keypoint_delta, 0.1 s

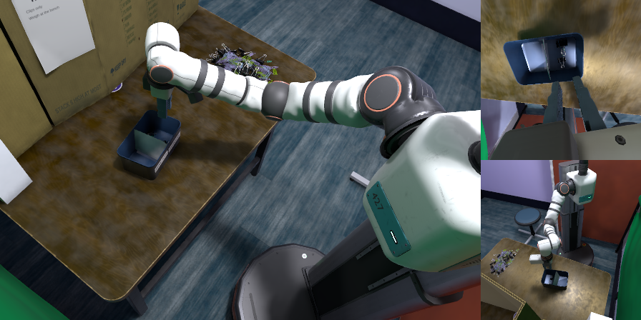R -104 663 569, -4 100 -1, 19 1 98, 22. Camera 822, 12 83 55, 99 -14 0

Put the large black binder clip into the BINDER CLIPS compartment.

R503494500503499497502500497
